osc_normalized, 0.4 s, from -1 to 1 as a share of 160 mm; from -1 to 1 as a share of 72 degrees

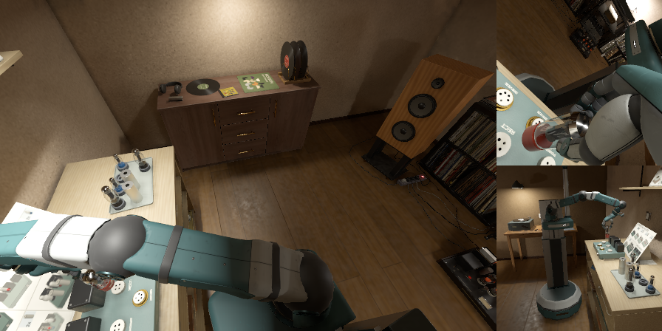R 321 486 1070, -20 4 -98, -22 -98 0, 31, tips 16 24 124, 21 70 125, 5 70 125. Base. Camera 12 143 1704, 61 -26 -75, -39 -92 0

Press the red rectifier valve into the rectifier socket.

[0.072, 0.041, -0.209, 0.000, 0.000, -0.007, 0.66, 0.000, 0.000, 0.000, 0.000, 0.000, 0.000, 0.000, 0.000, 0.000, 0.000, 0.000, 0.000]
